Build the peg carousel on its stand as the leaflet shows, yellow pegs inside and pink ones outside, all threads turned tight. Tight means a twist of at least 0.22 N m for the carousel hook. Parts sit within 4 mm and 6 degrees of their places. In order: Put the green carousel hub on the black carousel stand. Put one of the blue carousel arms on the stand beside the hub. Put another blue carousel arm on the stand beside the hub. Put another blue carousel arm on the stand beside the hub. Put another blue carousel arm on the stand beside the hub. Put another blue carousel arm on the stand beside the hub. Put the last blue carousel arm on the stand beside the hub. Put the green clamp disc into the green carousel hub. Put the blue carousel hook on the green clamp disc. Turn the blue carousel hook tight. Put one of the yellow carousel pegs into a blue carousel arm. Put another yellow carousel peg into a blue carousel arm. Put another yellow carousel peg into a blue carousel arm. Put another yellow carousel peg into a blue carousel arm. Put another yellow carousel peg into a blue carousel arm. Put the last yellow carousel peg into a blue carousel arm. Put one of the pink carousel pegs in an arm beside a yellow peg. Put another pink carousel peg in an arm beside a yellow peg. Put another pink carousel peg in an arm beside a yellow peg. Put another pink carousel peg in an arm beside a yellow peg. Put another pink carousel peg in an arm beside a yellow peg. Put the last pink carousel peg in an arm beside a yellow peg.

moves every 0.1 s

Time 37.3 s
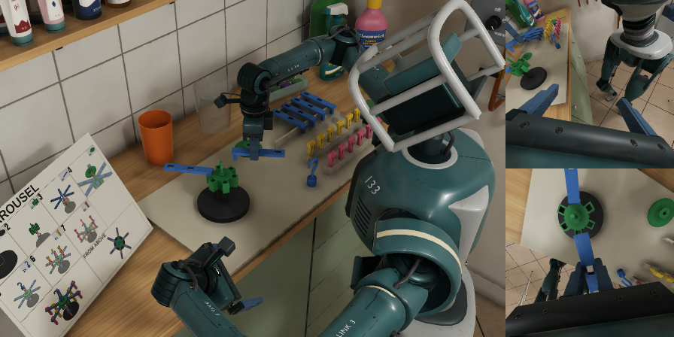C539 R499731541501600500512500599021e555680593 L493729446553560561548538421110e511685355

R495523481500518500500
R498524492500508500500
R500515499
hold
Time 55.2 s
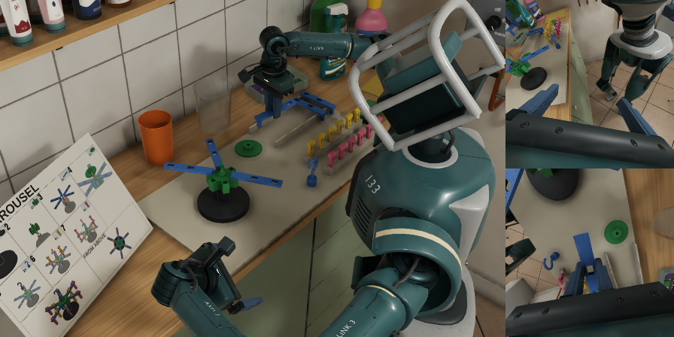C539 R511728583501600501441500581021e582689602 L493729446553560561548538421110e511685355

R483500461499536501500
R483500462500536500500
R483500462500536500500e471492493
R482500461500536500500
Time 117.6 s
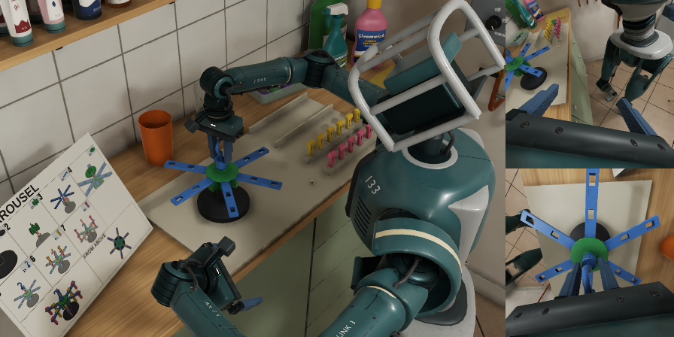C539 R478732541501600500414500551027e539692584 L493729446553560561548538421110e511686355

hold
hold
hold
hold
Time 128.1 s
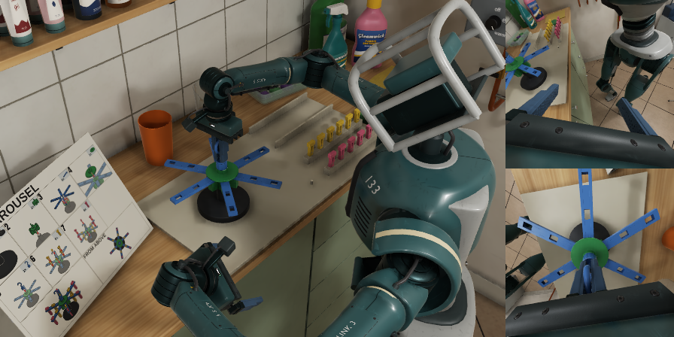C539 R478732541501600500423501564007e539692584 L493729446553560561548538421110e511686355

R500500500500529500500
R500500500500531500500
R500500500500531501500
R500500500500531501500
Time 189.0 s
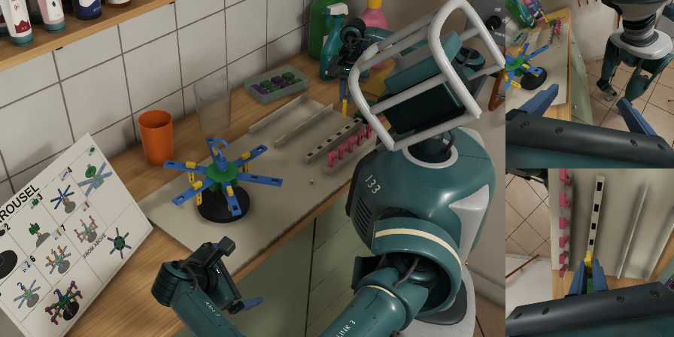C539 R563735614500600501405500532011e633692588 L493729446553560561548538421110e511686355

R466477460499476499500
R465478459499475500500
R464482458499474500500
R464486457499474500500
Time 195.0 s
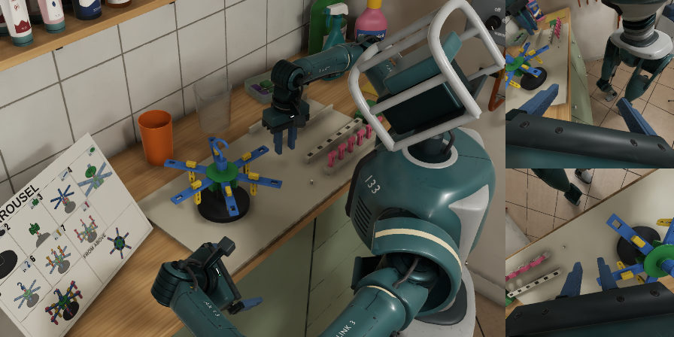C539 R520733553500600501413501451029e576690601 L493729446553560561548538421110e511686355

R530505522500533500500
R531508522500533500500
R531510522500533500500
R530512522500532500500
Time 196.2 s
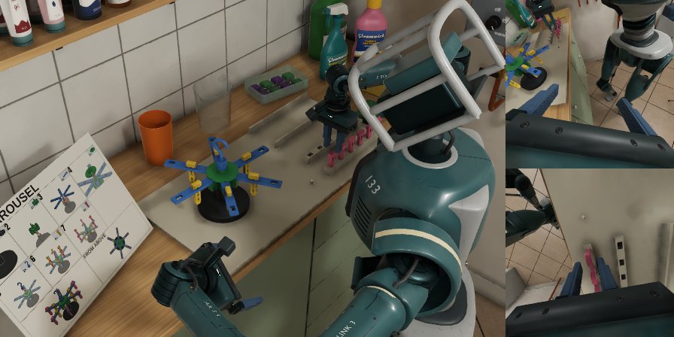C539 R553751577500600499426500567029e627692592 L493729446553560561548538421110e511686355

hold
hold
R500506499
R501511498500499500500
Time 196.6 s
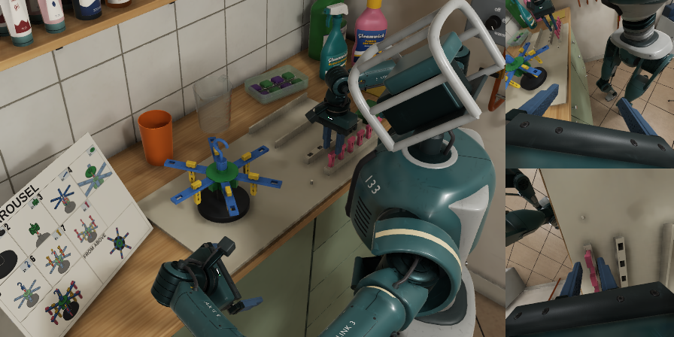C539 R553753577500600499425500567029e627692592 L493729446553560561548538421110e511686355

R501513499
R500512500
R500507500
hold
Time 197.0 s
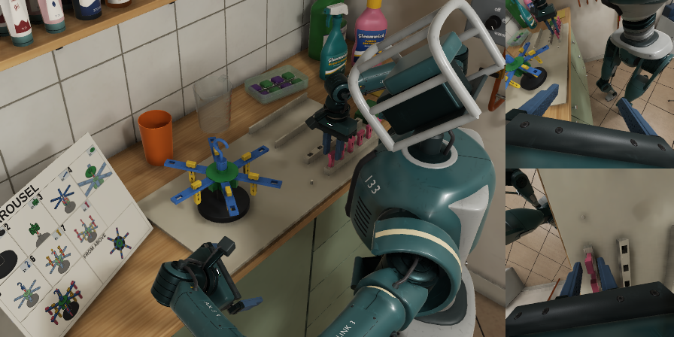C539 R553756576500600500425500566029e626691592 L493729446553560561548538421110e511686355

R500500500
R500500500500500500471
hold
hold
hold
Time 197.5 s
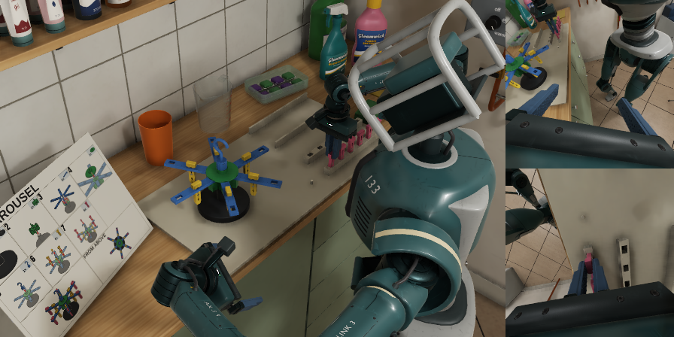C539 R553757576500600500425500566011e626691592 L493729446553560561548538421110e511686355

hold
hold
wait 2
R500488500
R499476500500502500500
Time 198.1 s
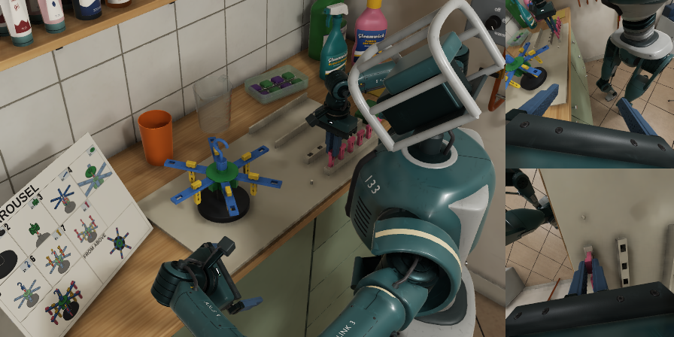C539 R553753577500600500425500567011e627691592 L493729446553560561548538421110e511686355

R494470499500511500500
R488468497500521499500
R484472496500528499500
R482477496500533500500
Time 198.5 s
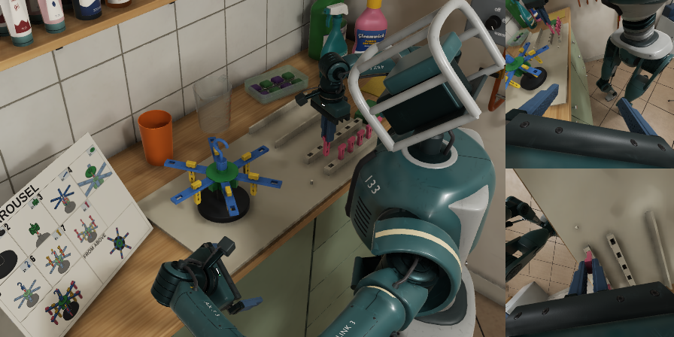C539 R548741575500600500447500585011e621692595 L493729446553560561548538421110e511686355

R481479496500535500500
R481479496500534500500
R481479496500535500500
R481479496500535500500
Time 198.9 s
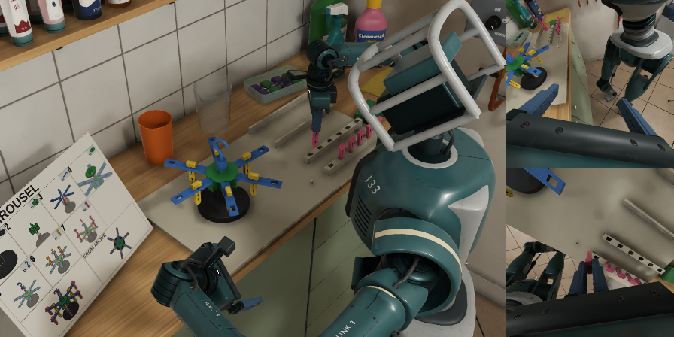C539 R539730573500600500504500600011e610692599 L493729446553560561548538421110e511686355

R482482496500534500500
R481484496500535501500
R481488496500535501500
R482492496500535500500
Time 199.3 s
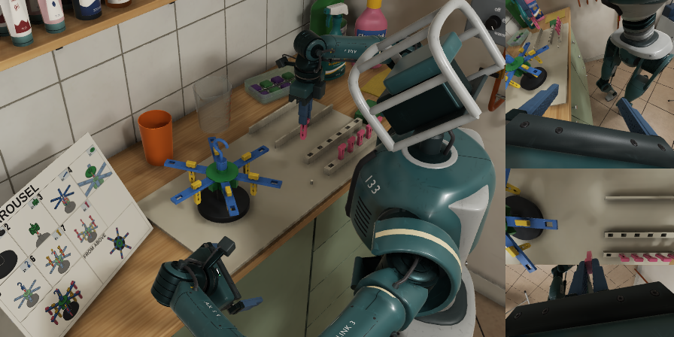C539 R531724571499600499555501584011e599691601 L493729446553560561548538421110e511686355

R482496496500535500500e478496502 Le501500500
R481499496500534500500e480496501
R481499496500534500500e479496500
R482500496500534500500
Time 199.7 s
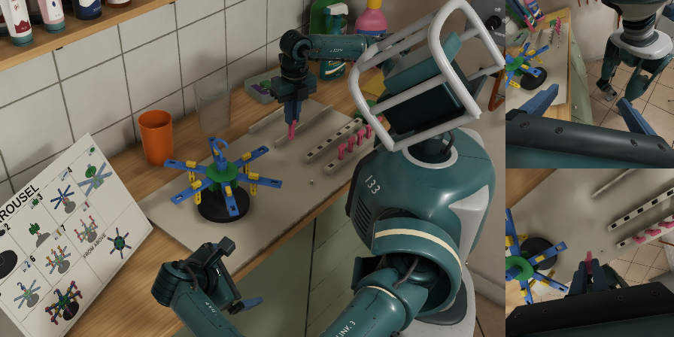C539 R522723570500600500589500545011e589690602 L493729446553560561548538421110e511686355

R482500496501535501500
R482500496501535501500
R482500496500534500500
R481501496500534500500
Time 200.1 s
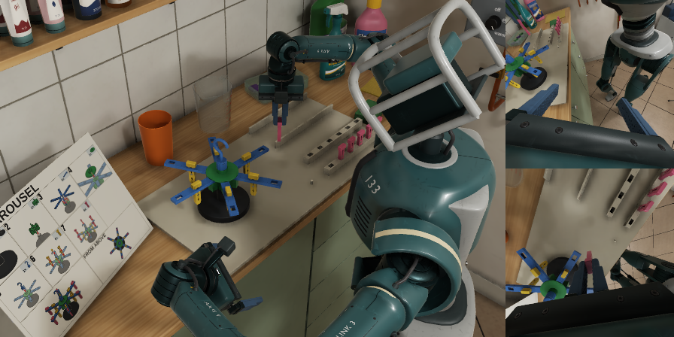C539 R514723568499600501600501493011e580689602 L493729446553560561548538421110e511686355

R481501496500534500500
R482500496500534500500
R483500496500535501500
R484502497500532501500e485496496
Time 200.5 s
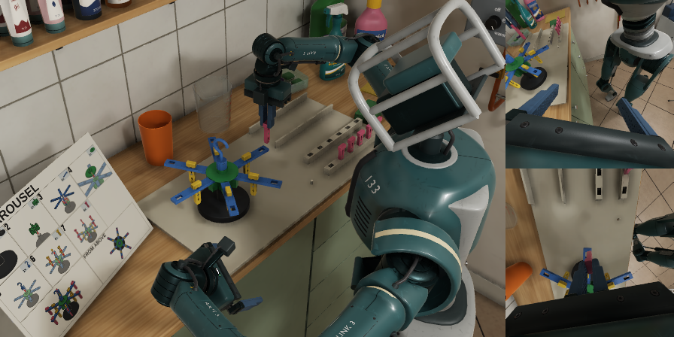C539 R506723566499600501582501443011e572689600 L493729446553560561548538421110e511686355

R487507498500524500500e489497497
R492511498500515500500
R497508499500507500500
hold
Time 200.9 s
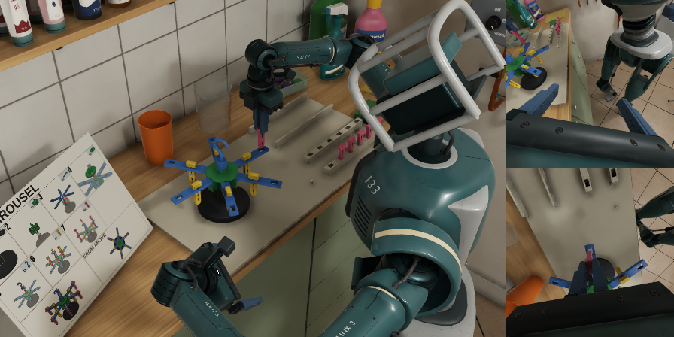C539 R503727565500600501570501428011e569689599 L493729446553560561548538421110e511686355

R500500500
R500500500500500500500
hold
R500501499500501501500
R501503499500501502500
R501505500
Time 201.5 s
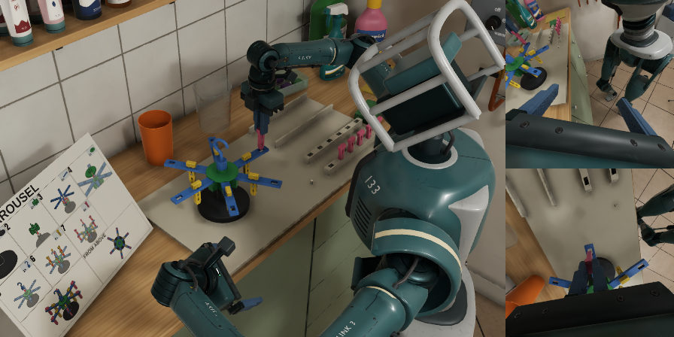C539 R503728565498600501569502427011e569689600 L493729446553560561548538421110e511686355

R500508500
R500512500
R500514500
R500509500
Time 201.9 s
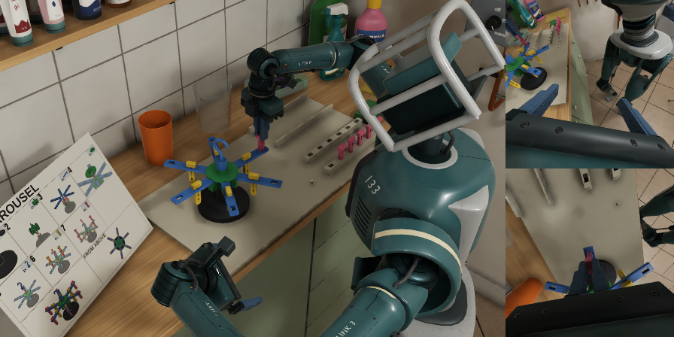C539 R503733565498600501569502428011e570690600 L493729446553560561548538421110e511686355

hold
hold
R500504500
R499509500
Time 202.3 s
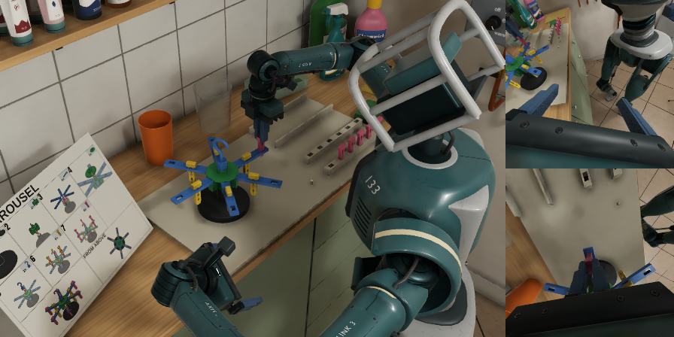C539 R503734565498600501569502427011e570691600 L493729446553560561548538421110e511686355

R499513500
R500515500
R500514500
R500512500
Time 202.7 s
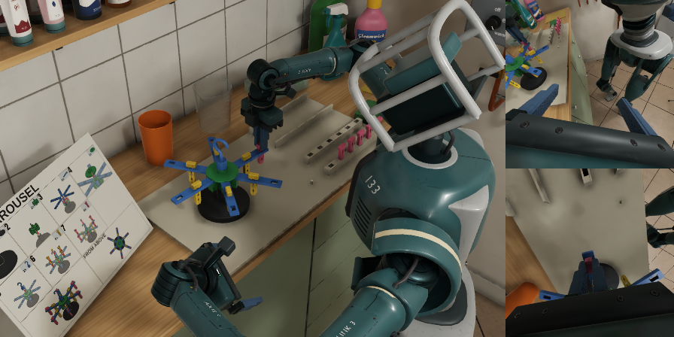C539 R503740565498600501569502427011e571693600 L493729446553560561548538421110e511686355

R500509500
R500506500
hold
hold
hold
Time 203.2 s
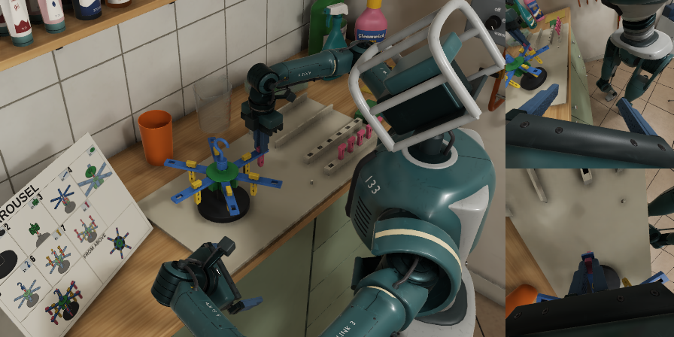C539 R503742565498600501569502428011e571694600 L493729446553560561548538421110e511686355

R499500500500500500518
hold
hold
hold
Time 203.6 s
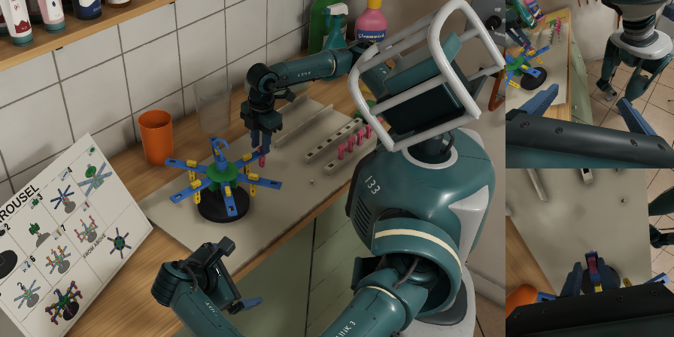C539 R503742565498600501569502427029e571693600 L493729446553560561548538421110e511686355

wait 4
R501501500
hold
hold
R502489501
R505478502
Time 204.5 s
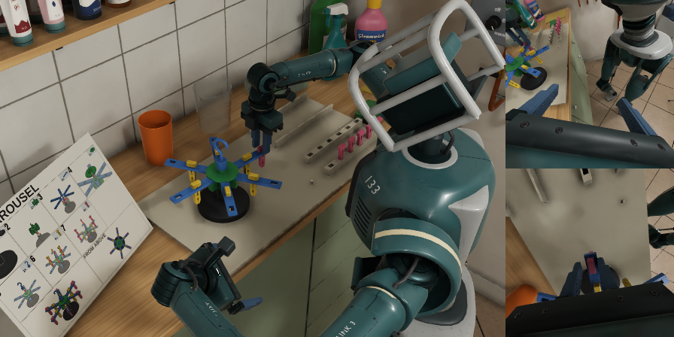C539 R503741565498600501569502427029e571693600 L493729446553560561548538421110e511686355

R519476507
R536481512499499500500
R548489517499498500500
R553498519500498499500
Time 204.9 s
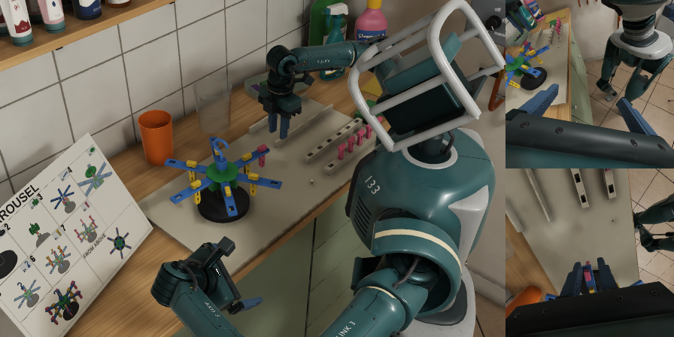C539 R518732570498600500570502428029e586692602 L493729446553560561548538421110e511686355

R554505518500498499500
R554510518500497499500
R552515518
R552520518500498499500e562502478
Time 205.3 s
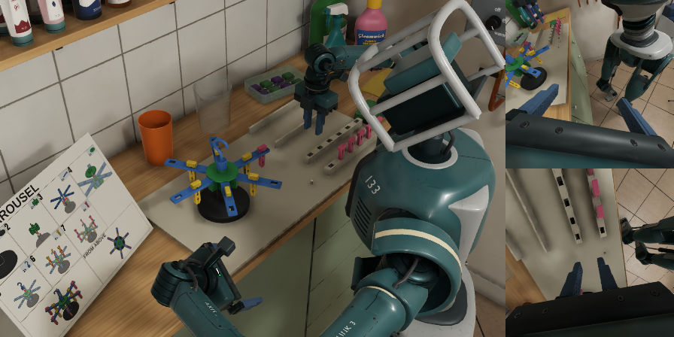C539 R541737579499600500572501431029e615692598 L493729446553560561548538421110e511686355

R548523517500498499500e556503475
R543525514500498499500e547501473
R530525510
R516522505
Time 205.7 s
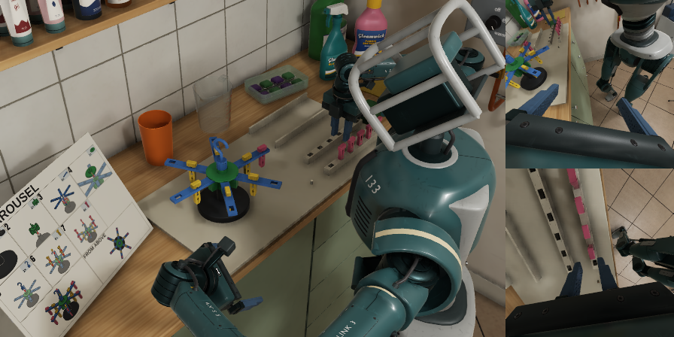C539 R559748585499600500574501433029e635692586 L493729446553560561548538421110e511686355

R505512502
hold
R500500500
hold
R499501500
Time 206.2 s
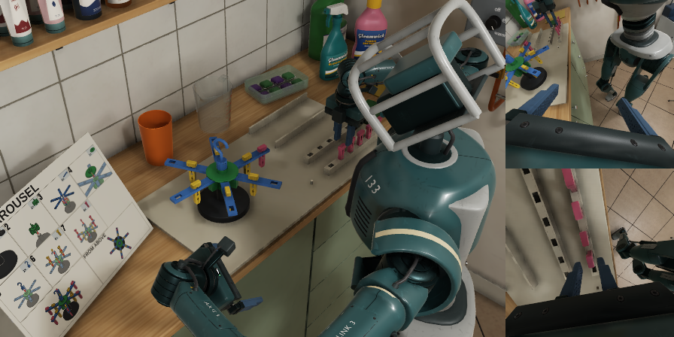C539 R561751585500600500574501433029e637692585 L493729446553560561548538421110e511686355

R498506499
R498511498500501500500
R499513499
R499513499
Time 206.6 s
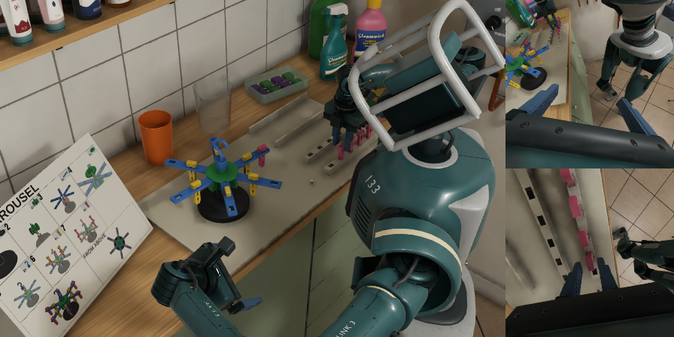C539 R560755585500600500574501432029e635691586 L493729446553560561548538421110e511686355

R500508500
hold
hold
R500500500500500500471
hold
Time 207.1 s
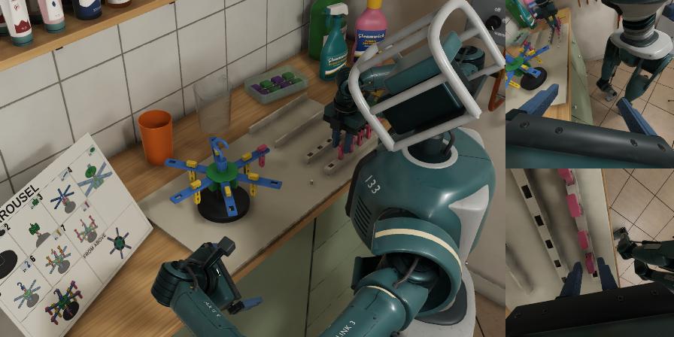C539 R560757585500600500573501432027e635691586 L493729446553560561548538421110e511686355

hold
hold
hold
hold
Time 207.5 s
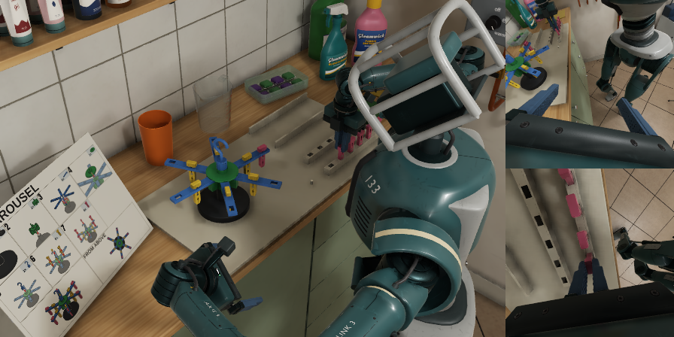C539 R560757585500600500573500432011e635691586 L493729446553560561548538421110e511686355

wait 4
R499499500
hold
hold
hold
R499488500
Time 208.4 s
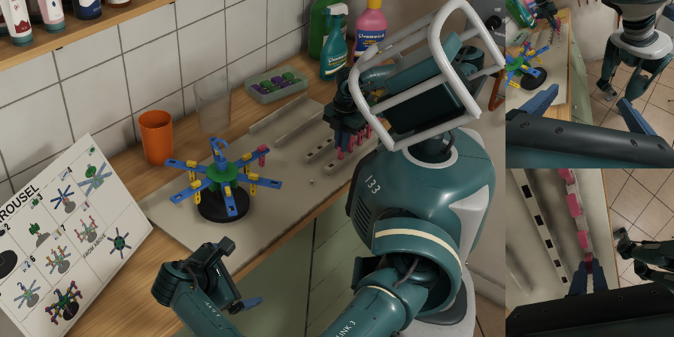C539 R560757585500600500573500432011e635691587 L493729446553560561548538421110e511686355

R497475499500499500500e500505500
R488468490500490500500
R476467479500479500500
R467471471500471500500
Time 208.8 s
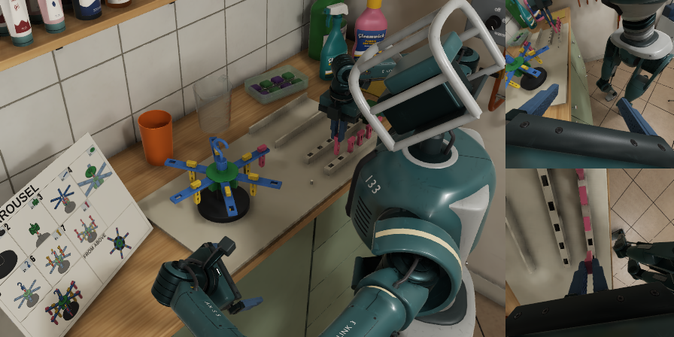C539 R554744580500600500583501445011e629692590 L493729446553560561548538421110e511686355

R461473466500466500500
R460475465499464500500
R460475465499464500500
R459477464500464500500
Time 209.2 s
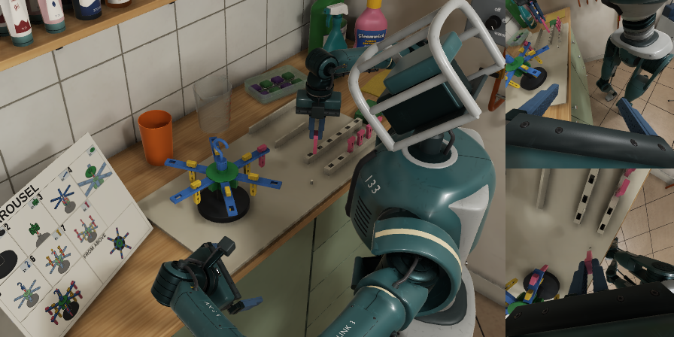C539 R537732565500600500600500496011e602692601 L493729446553560561548538421110e511686355

R460479465500465500500
R460483465500465500500e434488497
R460488465499465500500
R459492464499464501500
